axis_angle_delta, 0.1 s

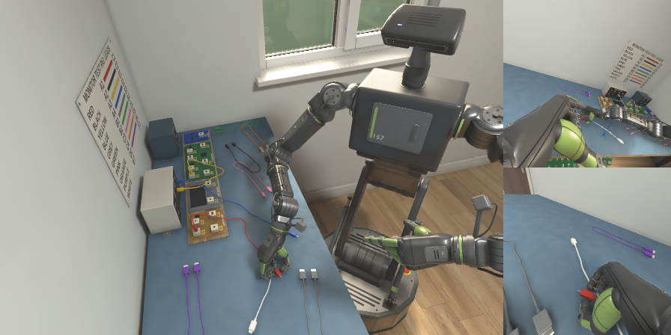R 538 -174 -4, 19 40 -90, 90 -43 0, 9, tips 18 30 106, 18 64 107, 7 44 75, -10 40 66, -21 39 60. L 448 83 288, -49 -71 -50, -82 57 0, 72, tips 15 12 123, 15 -106 124, 6 -43 75, -10 -40 66, -22 -39 60. Base. Camera 976 111 898, -60 -47 -65, -56 83 -9

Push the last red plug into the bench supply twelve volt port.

right position: -0.2 -0.4 -0.3; rotation: -0.04 0.87 -0.50 0.5; gripper: 0.2; thumb: -0.1 0.5 0.0; index: 0.0 -0.4 0.0; middle: -0.1 0.0 0.0; ring: 0.0 0.0 0.0; little: 0.0 0.0 -0.1
left position: 0.0 0.0 0.0; gripper: 7.2; thumb: 0.0 0.0 0.0; index: 0.0 0.0 0.0; middle: 0.0 0.0 0.0; ring: 0.0 0.0 0.0; little: 0.0 0.0 0.0
base: 0.0 0.0 0.0
